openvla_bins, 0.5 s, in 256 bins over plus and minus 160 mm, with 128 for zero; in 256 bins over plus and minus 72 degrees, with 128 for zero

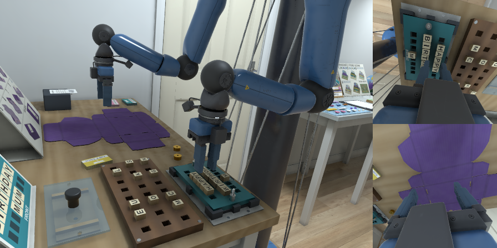R -303 -93 960, -9 94 33, -46 -33 82, 94. L 48 104 656, -10 94 33, -87 8 -48, 29. Base. Camera 369, 9 -94 -33

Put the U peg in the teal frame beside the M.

128 128 128 128 128 128 255 51 137 79 128 128 128 79 128 128 128
